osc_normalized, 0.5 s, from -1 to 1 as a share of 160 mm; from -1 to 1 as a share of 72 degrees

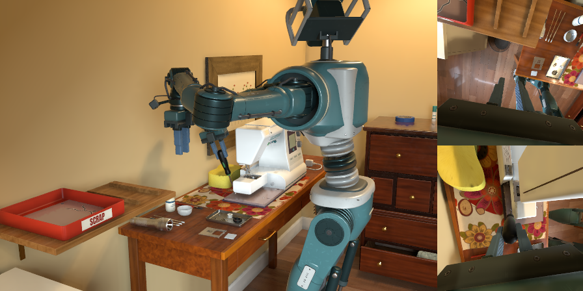R 513 -192 950, -27 -18 -95, -95 -14 30, 25. L 359 328 1095, 1 0 -100, 1 -100 0, 24. Base. Camera -365 1397 1382, 48 -85 -21, -87 -49 -2

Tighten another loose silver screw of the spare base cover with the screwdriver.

[0.009, 0.009, -0.002, 0.224, 0.148, 0.775, 1.00, 0.000, 0.000, 0.000, 0.000, 0.000, 0.000, 0.55, 0.000, 0.000, 0.000]
